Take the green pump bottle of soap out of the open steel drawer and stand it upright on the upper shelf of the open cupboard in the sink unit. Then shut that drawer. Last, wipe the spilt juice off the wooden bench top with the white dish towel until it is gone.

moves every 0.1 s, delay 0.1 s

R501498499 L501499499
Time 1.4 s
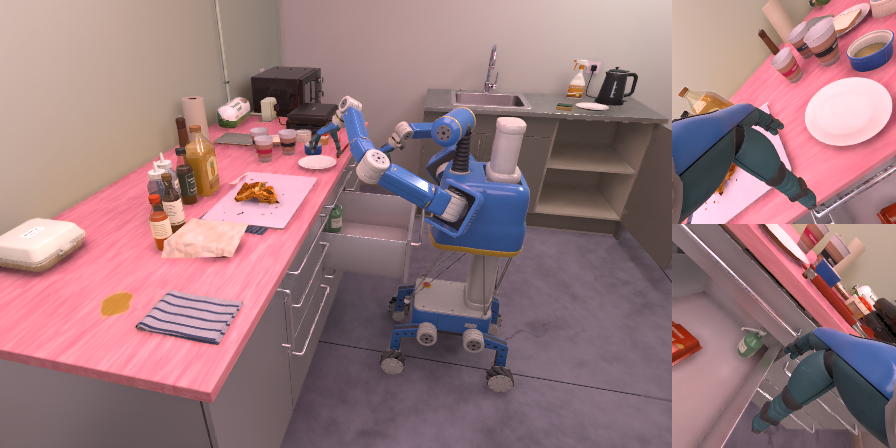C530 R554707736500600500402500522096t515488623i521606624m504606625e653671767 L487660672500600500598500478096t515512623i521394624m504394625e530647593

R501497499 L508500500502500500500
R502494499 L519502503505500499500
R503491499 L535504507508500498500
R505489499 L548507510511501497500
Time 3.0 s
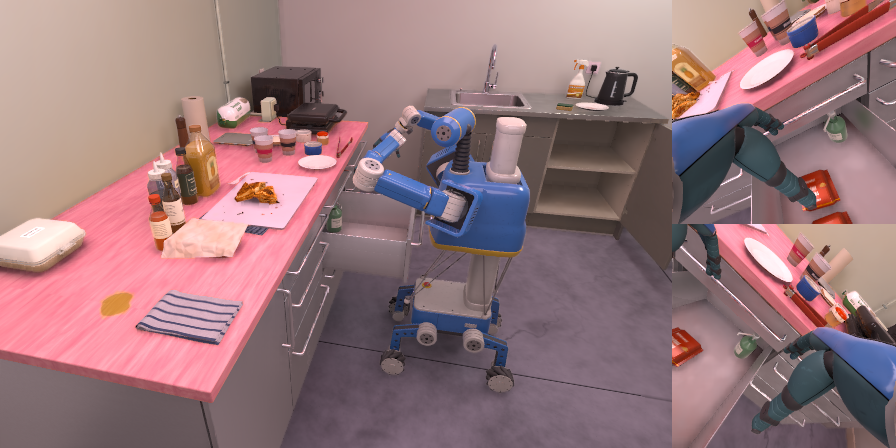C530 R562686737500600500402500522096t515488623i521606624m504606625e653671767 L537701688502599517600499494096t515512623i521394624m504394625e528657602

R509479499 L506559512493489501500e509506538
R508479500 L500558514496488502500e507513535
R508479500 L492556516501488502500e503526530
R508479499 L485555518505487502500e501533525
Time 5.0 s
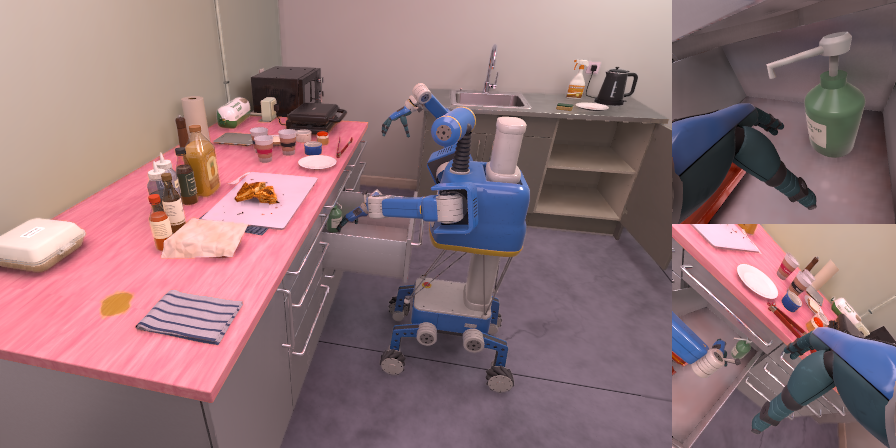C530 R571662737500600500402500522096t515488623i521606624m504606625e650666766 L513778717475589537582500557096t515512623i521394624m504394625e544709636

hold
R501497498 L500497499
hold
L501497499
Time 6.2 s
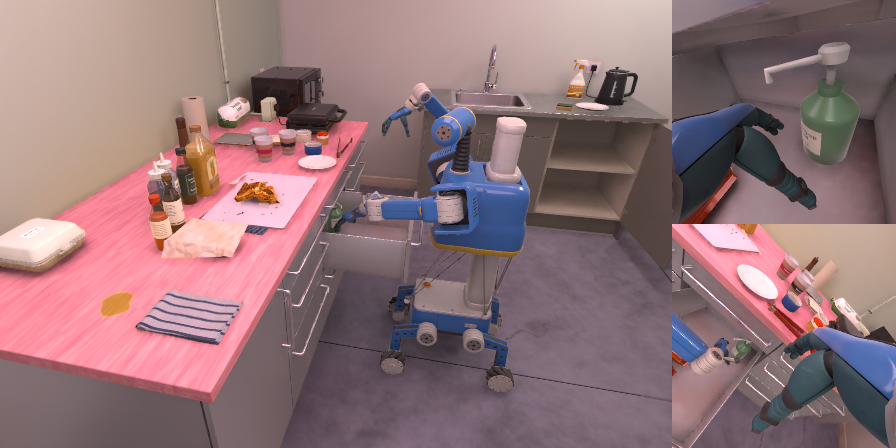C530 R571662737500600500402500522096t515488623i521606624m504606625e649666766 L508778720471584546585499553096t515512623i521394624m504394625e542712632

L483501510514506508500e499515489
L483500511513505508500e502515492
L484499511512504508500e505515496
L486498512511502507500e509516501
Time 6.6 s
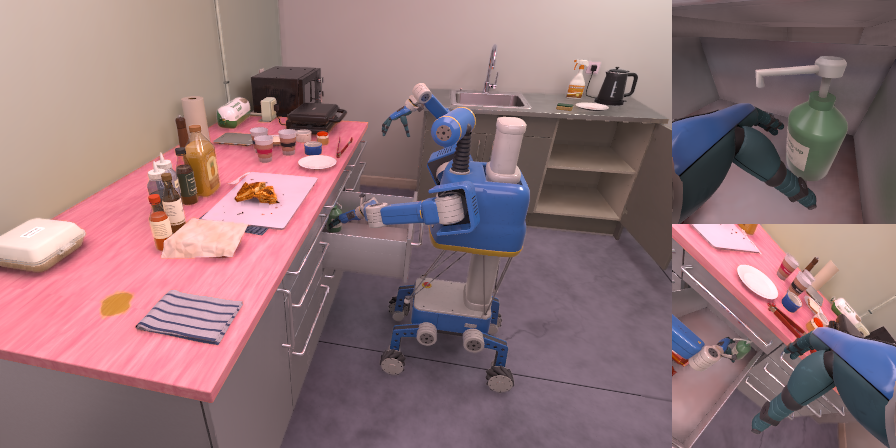C530 R571662737500600500402500522096t515488623i521606624m504606625e649666766 L502778725467572561588500547096t515512623i521394624m504394625e542718629

L488497512510501506500
L491496512508499504500
L493495511507498504500
L496496507
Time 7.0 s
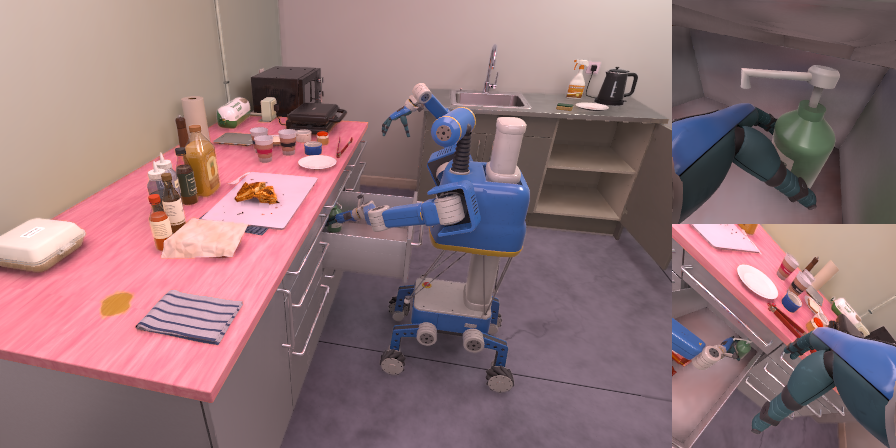C530 R571662737500600500402500522096t515488623i521606624m504606625e649666766 L497777730463563569588500547096t515512623i521394624m504394625e546721632

hold
hold
Lt500496501i500505501m500505500
hold
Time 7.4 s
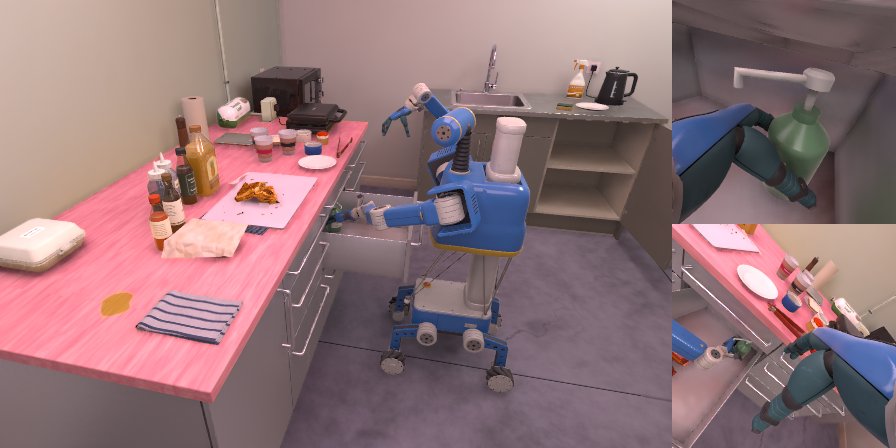C530 R571662737500600500402500522096t515488623i521606624m504606625e649666766 L497777731462561570588500548096t515511623i521396625m504395625e547721633

Li500507501m500505500
Lt500493500i500506500m500505500
Li500505500m500505500
Lt500495500i500504500m500505500
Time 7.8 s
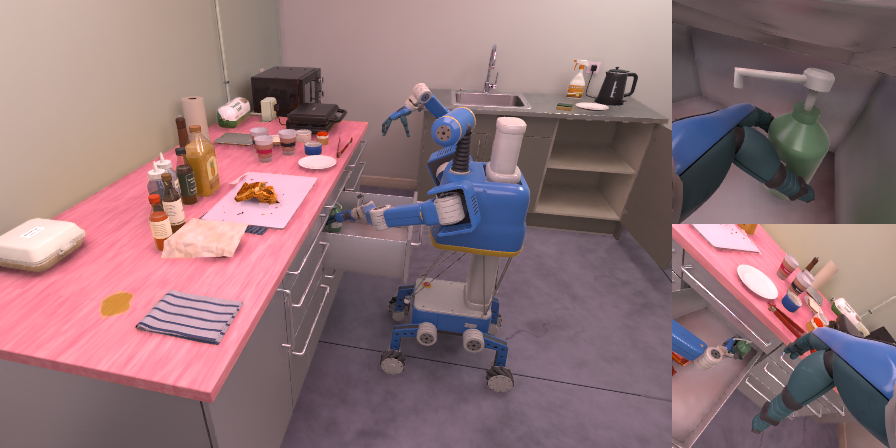C530 R571662737500600500402500522096t515488623i521606624m504606625e649666766 L497777731462561569588500548085t515503624i521404625m504402625e547721633

Lt500495500i500505500m500505500
Lt500494500i501500500m500505500
Lt500494500i500499500m500505500
Lt500499500m500505500
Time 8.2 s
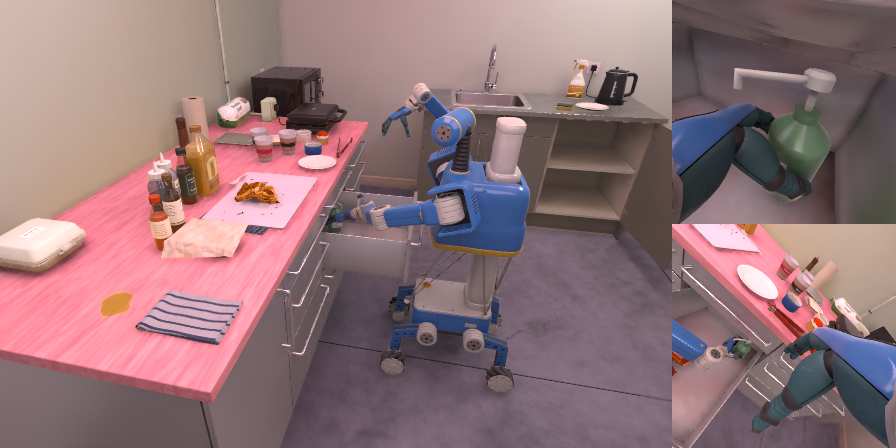C530 R571662737500600500402500522096t515488623i521606624m504606625e649666766 L497777731462561569588500548078t515499624i521406625m504407625e547721633

Lt500492501i500505501m500502500
Lt501475500i499517501m500508500
Lt502458494i499527499m500513499
Lt503454491i499530498m500516498
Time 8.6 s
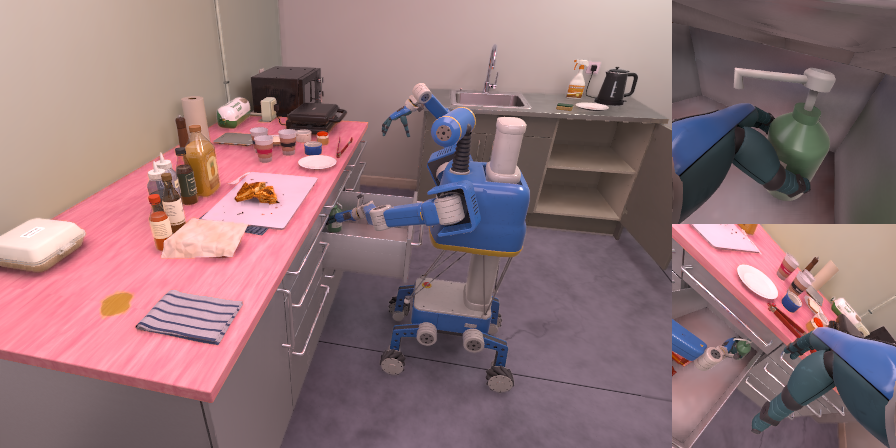C530 R572662737500600500402500522096t515488623i521606624m504606625e649666766 L497777731462561570588500548074t515496625i521407626m504408625e547721633

L501497499
L505492499500501500500
L511487499500503500500
L524486499501506500500m501516498
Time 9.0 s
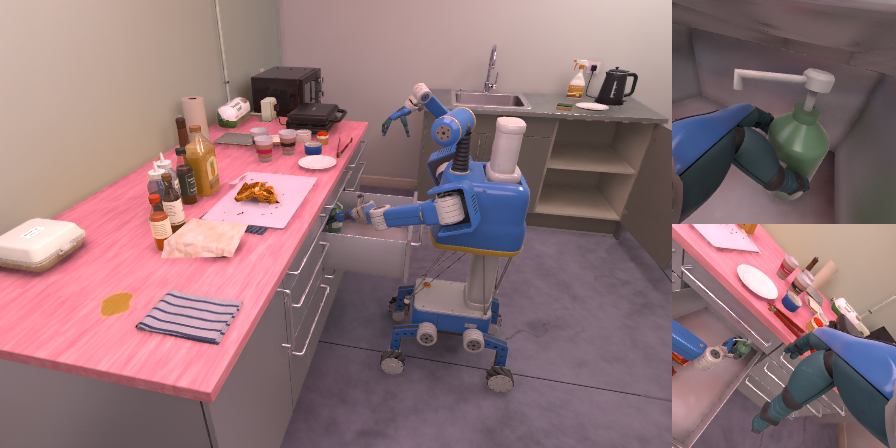C530 R571662737500600500402500522096t515488623i521606624m504606625e649666766 L499775731463561570588500547073t514496625i521407626m504408625e546720631

L535488498501508500500
L544489498501510500500
L545486498500510501500e495508486
L546479497500508500500e495505489
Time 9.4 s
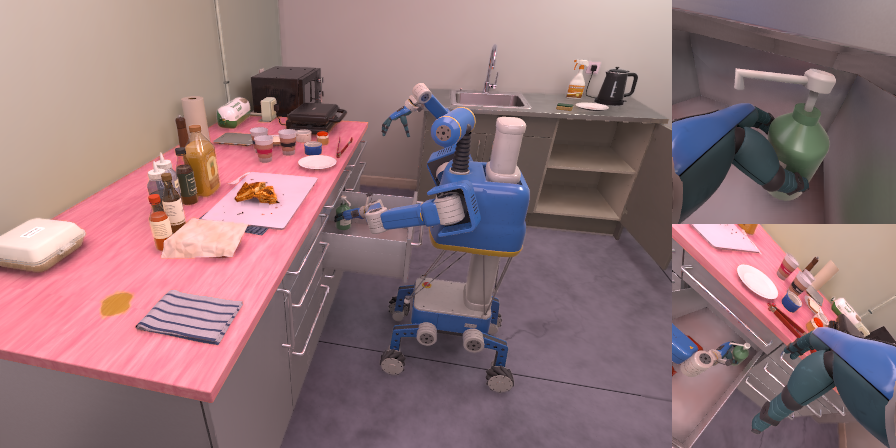C530 R571662737500600500402500522096t515488623i521606624m504606625e649666766 L513772731471561574593500536073t514496625i521407626m504408625e542722625

L545470495500506500500e494499492
L542460494501505500500
L537453494500504500500e496498495
L529448494500503500500
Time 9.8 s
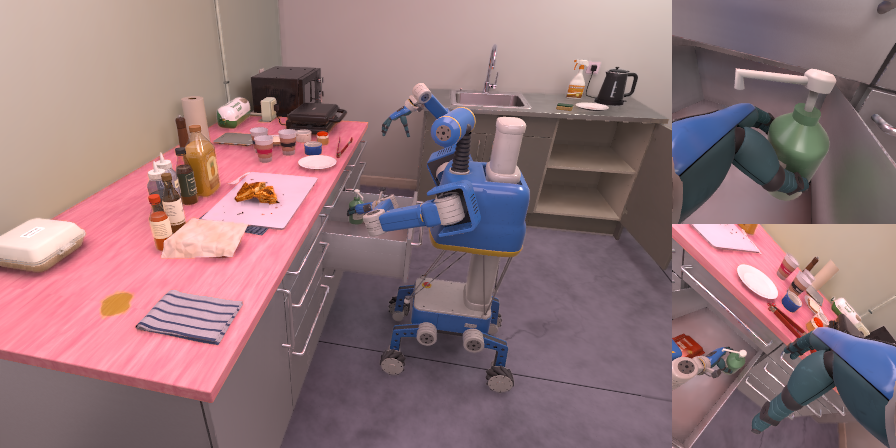C530 R571662737500600500402500522096t515488623i521606624m504606625e649666766 L529759729477561576595500530073t514496625i521407626m504408625e539721622

L522444494
L516441495e493481504
L513440495e493478506
L512440495e493475507
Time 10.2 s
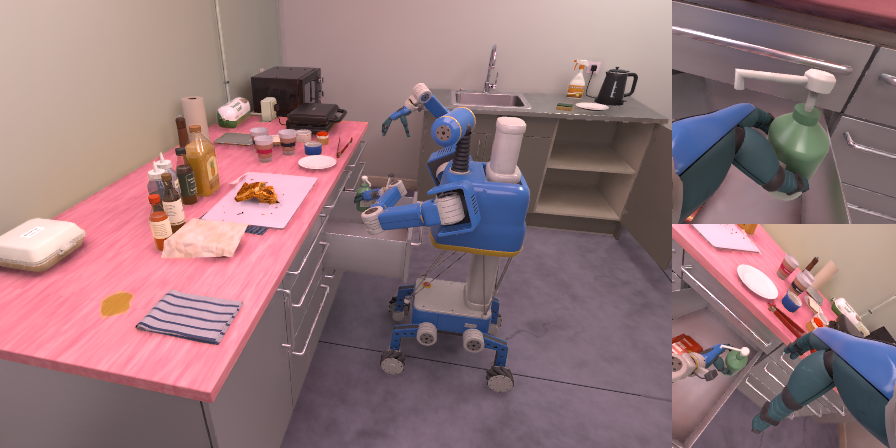C530 R571662737500600500402500522096t515488623i521606624m504606625e649666766 L536738727478561576596500528073t514496625i521407626m504408625e537716623

L512440495501501500500e494474508
L512442495e493468508
L511445495t506455491e495469509
L509455495500500501500e498477508
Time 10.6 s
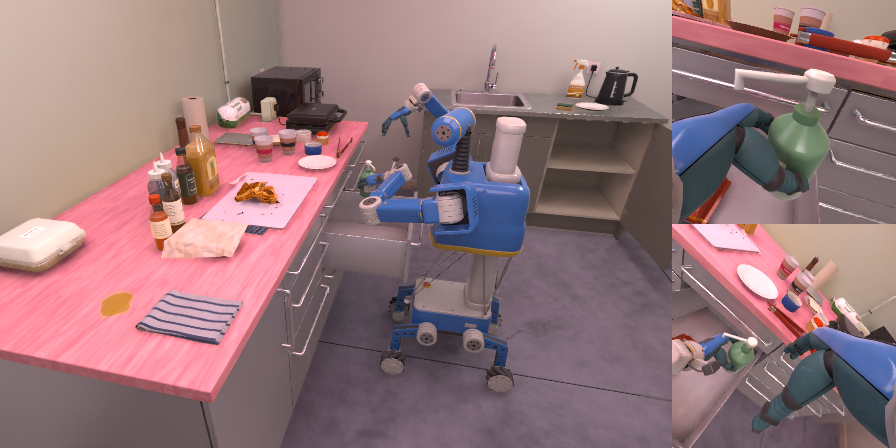C530 R571662737500600500402500522096t515488623i521606624m504606625e649666766 L540720726479561576596499527073t514496625i521407626m504408625e535708625

L507466497e500486506
L505481498e501491505
hold
L501496498
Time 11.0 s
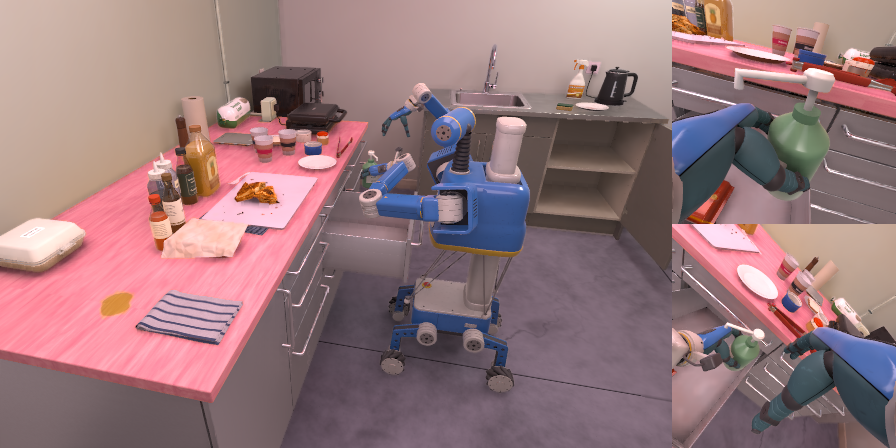C530 R571662737500600500402500522096t515488623i521606624m504606625e649666766 L542709725478561576596500527073t515496625i521407626m504408625e535701628

hold
hold
hold
hold
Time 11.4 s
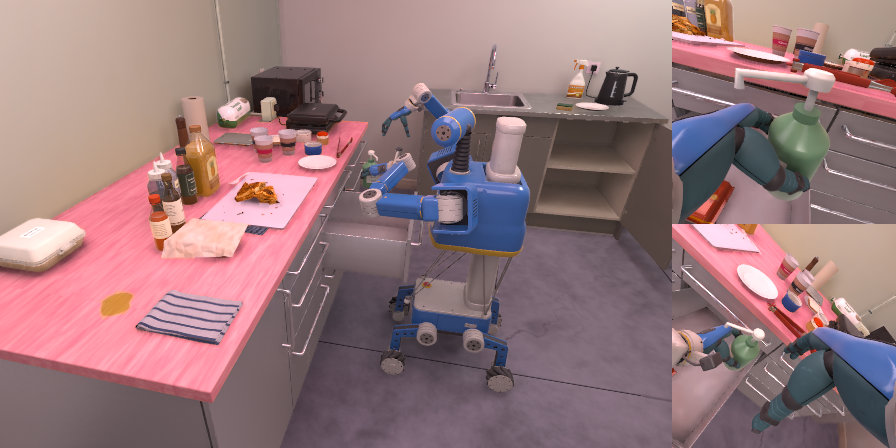C530 R571662737500600500402500522096t515488623i521606624m504606625e649666766 L542709725478561576596500527073t515496625i521407626m504408625e535701627

B500498498
B500494495
B499489492
L502498501 B499484489
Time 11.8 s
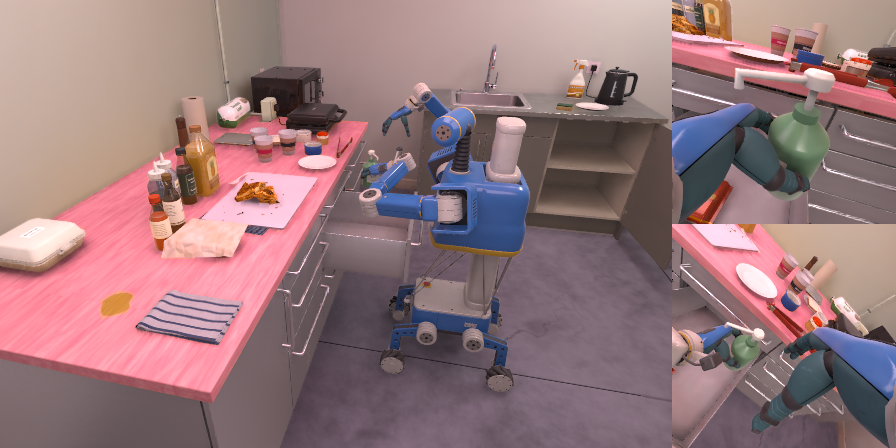C530 R573662739500600500403500523096t515488623i521606624m504606625e652666768 L543709727479561577596500526073t515496625i521407626m504408625e535701631

B498479485
B498475482
B498471478
B498467475
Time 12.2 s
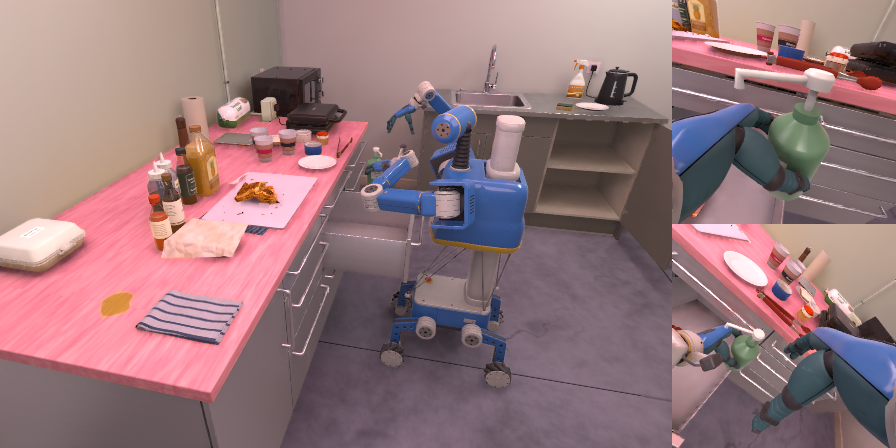C530 R580662750500600500404500527096t515488623i521606624m504606625e658666774 L550709740482561577597500522073t515496625i521407626m504408625e538701641

B497462471
B496458469
B496454466
B496451463
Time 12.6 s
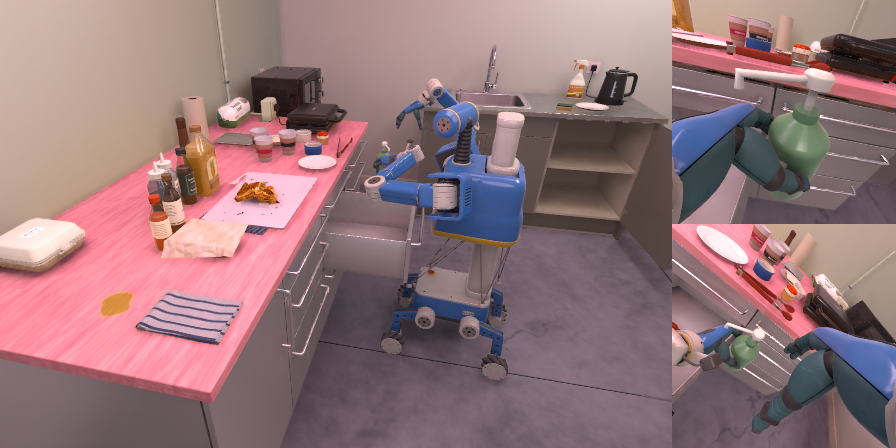C530 R597662772500600500407500536096t515488623i521606624m504606625e679666790 L567709765490561579599500513073t515496625i521407626m504408625e545701670

B495447460
B495444458
B494440455
Lt503456491 B494438453
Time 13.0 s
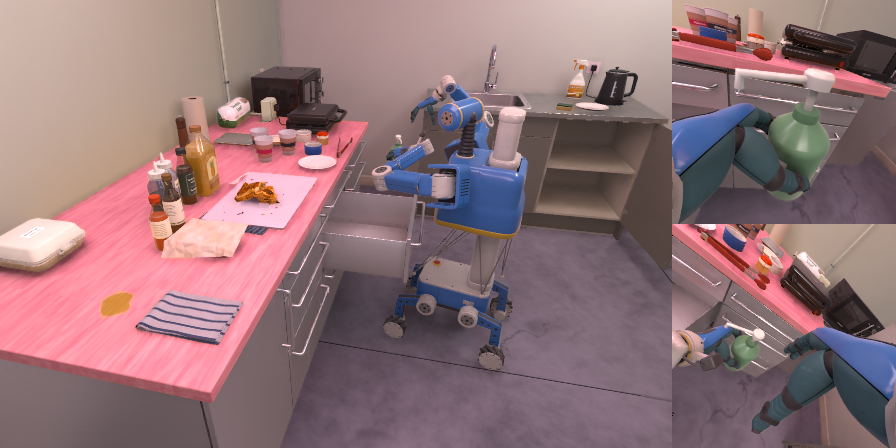C530 R622662798500600500412500547096t515488623i521606624m504606625e705666805 L590709794499561579600500501073t515496625i521407626m504408625e558701702

B493434451
B493432449
B493430448
B493428446
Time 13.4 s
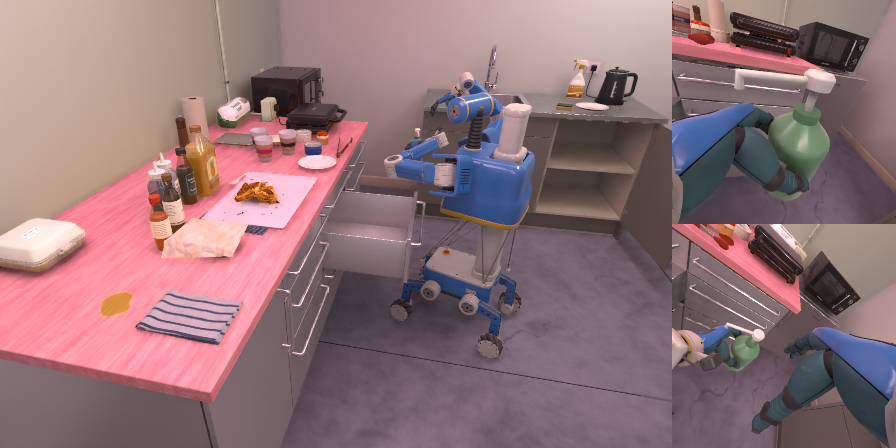C530 R655662824500600500420500559096t515488623i521606624m504606625e739666819 L624709825511561578599500486073t514496625i521407626m504408625e578701739

B492426445
B491423442
B492423442
B492421440
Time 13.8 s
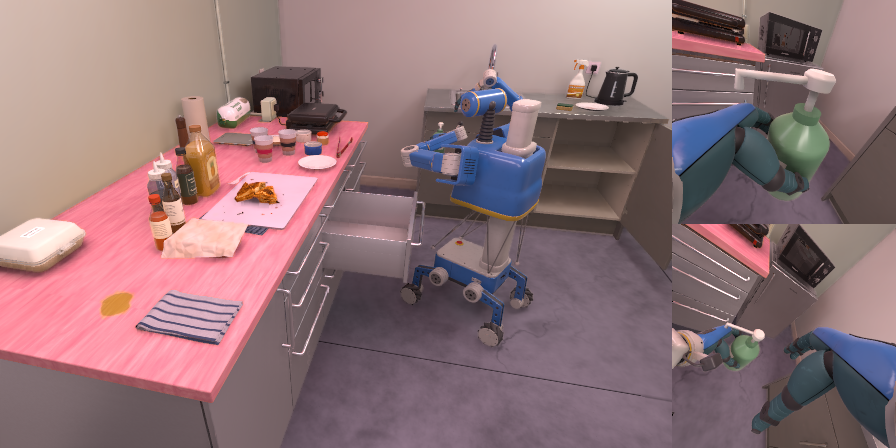C530 R697662847500600500430500572096t515488623i521606624m504606625e778666829 L665709853523561576596500471073t514496625i521407626m504408625e607701776

B491421440
B491420440
B491421441
B491420440
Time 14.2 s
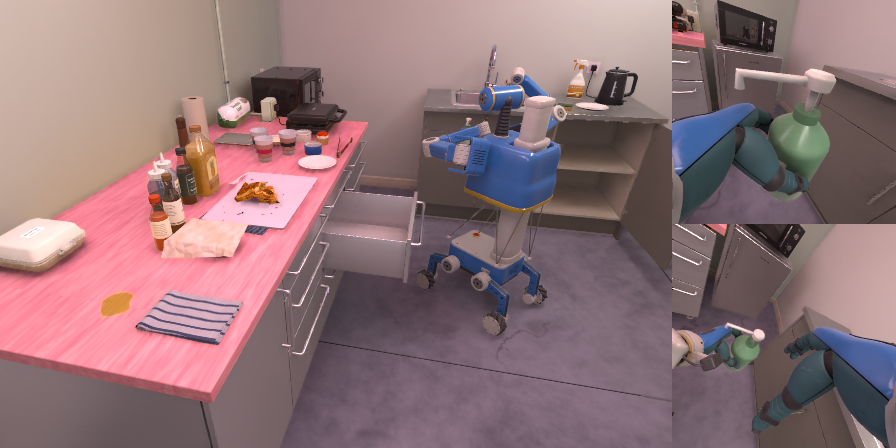C530 R744662865500600500443500582096t515488623i521606624m504606625e821666833 L714709876536561571589500455073t514496625i521407626m504408625e643701809

Lt505456492 B491421440
B492422441
B492422441
B492423443
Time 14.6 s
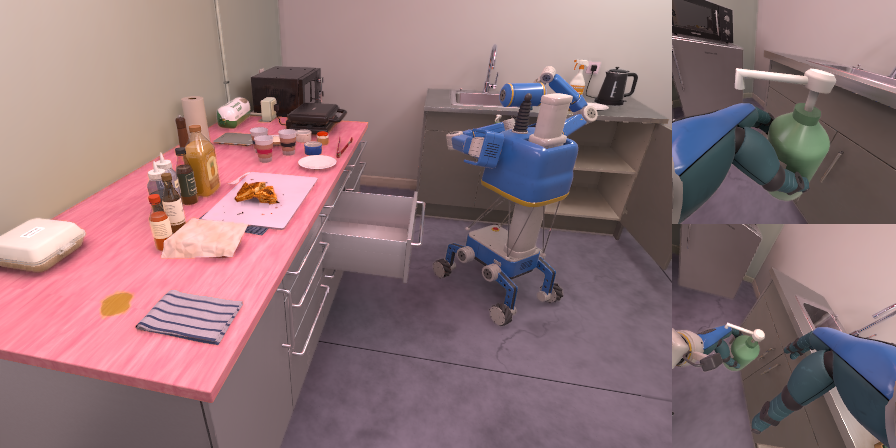C530 R793662874500600500458500591096t515488623i521606624m504606625e864666829 L766709890547561563580500440073t515496625i521407626m504408625e684701836

B492425444
B492427445
B492429446
B492429447
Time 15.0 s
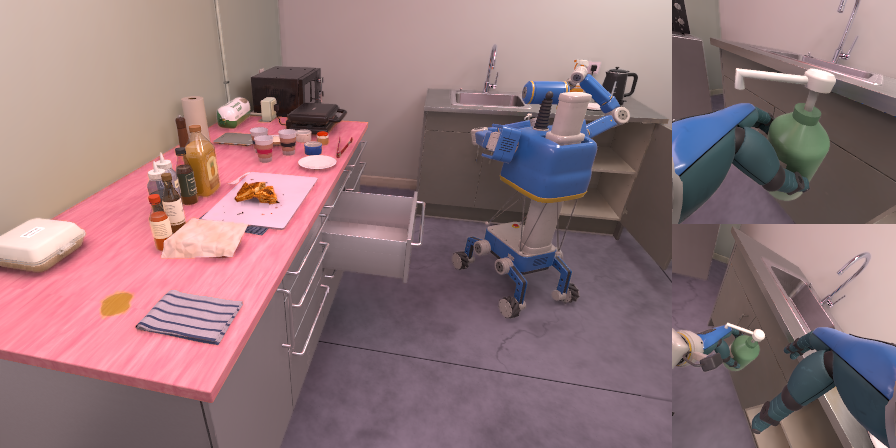C530 R840662874500600500473500596096t515488623i521606624m504606625e902666819 L815709894557561555570500428073t515496625i521407626m504408625e726701854

B493432449
B494435451
B494439454
B494441455
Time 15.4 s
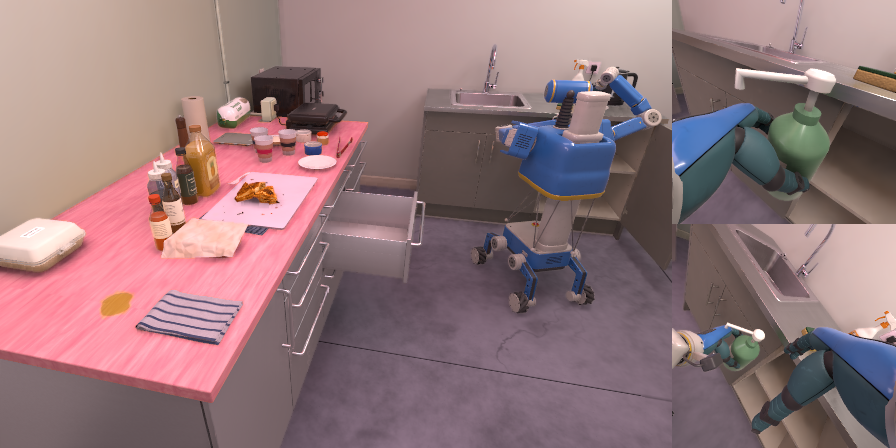C530 R881662868500600500487500599096t515488623i521606624m504606625e935666805 L860709892564561547559500419073t515496625i521407626m504408625e765701865

B495444458
B495447460
B496452464
B496455466
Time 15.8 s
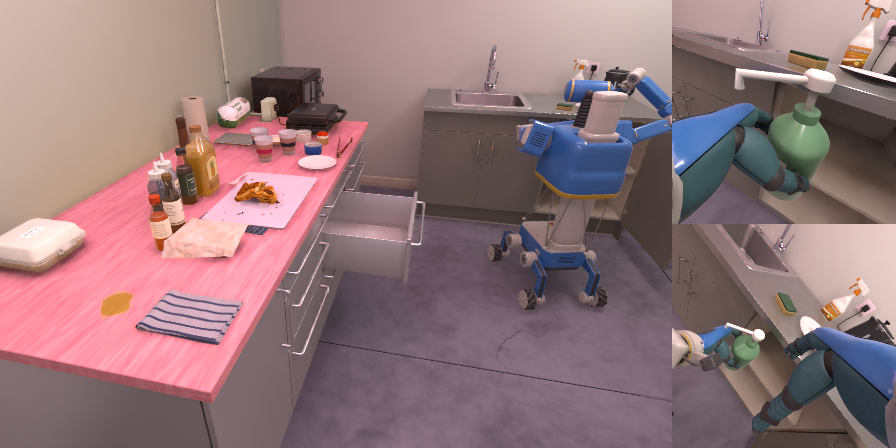C530 R910662860500600500497500600096t515488623i521606624m504606625e954665794 L891709886568561540550500414073t515496625i521407626m504408625e791701868

Lt506456491 B497460470
L497497499500501499500 B497464473
B497468476
B498471479
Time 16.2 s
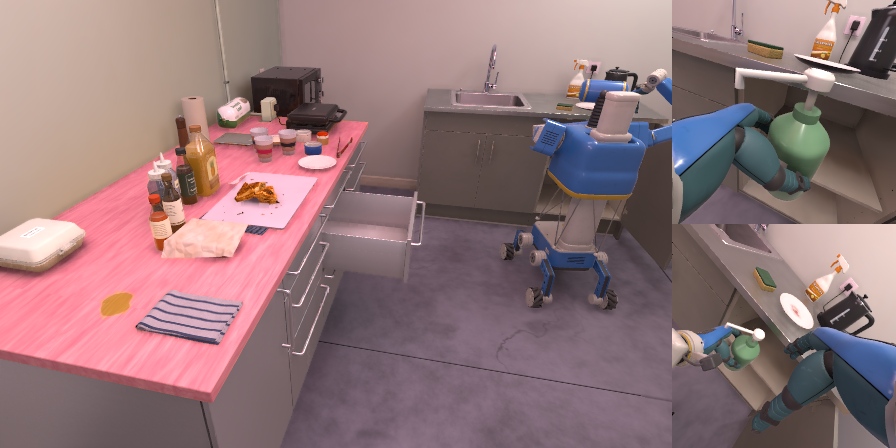C530 R935662851500600500506500600096t515488623i521606624m504606625e976665778 L919709878572561533541500409073t516496625i521407626m504408625e821701870

B498476482
B499481485
B499486489
Lt503456491m500516499 B500490493
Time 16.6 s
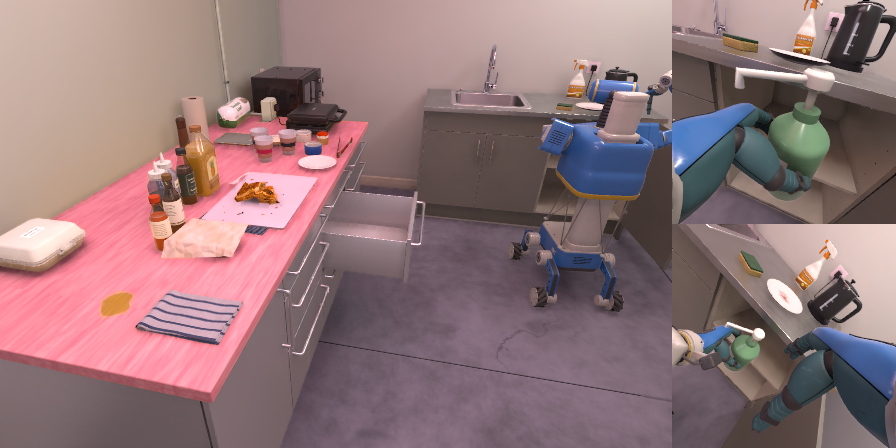C530 R947662846499600500510500599096t515488623i521606624m504606625e983665772 L931709874574561530538500407073t517496625i521407626m504408625e831701870

hold
hold
hold
hold
